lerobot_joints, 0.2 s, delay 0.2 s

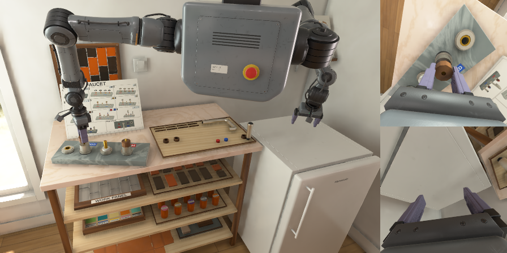R joints 106 -7 146 127 44 -41 162, 389 -358 188, 47 0 -88, 0 100 0, 94. L joints 73 116 -129 96 -36 3 26, 51 664 111, 0 0 -100, 68 73 0, 40. Torso joints 616. Base. Camera -861 -42 766, 86 18 -48, 23 -97 4
{"right_j1.pos": 106.3, "right_j2.pos": -7.2, "right_j3.pos": 146.2, "right_j4.pos": 126.9, "right_j5.pos": 44.1, "right_j6.pos": -41.0, "right_j7.pos": 162.4, "right_grip.pos": 100, "left_j1.pos": 73.1, "left_j2.pos": 115.7, "left_j3.pos": -128.9, "left_j4.pos": 95.6, "left_j5.pos": -35.6, "left_j6.pos": 3.0, "left_j7.pos": 25.8, "left_grip.pos": 42, "t1.pos": 616.1, "forward.pos": 0.0, "left.pos": 0.0, "turn_left.pos": 0.0}

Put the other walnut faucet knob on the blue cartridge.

{"right_j1.pos": 106.5, "right_j2.pos": -7.2, "right_j3.pos": 146.0, "right_j4.pos": 127.0, "right_j5.pos": 44.2, "right_j6.pos": -40.9, "right_j7.pos": 162.3, "right_grip.pos": 100, "left_j1.pos": 75.1, "left_j2.pos": 114.3, "left_j3.pos": -132.4, "left_j4.pos": 94.1, "left_j5.pos": -33.8, "left_j6.pos": 2.8, "left_j7.pos": 25.9, "left_grip.pos": 1, "t1.pos": 615.3, "forward.pos": 0.0, "left.pos": 0.1, "turn_left.pos": 0.0}
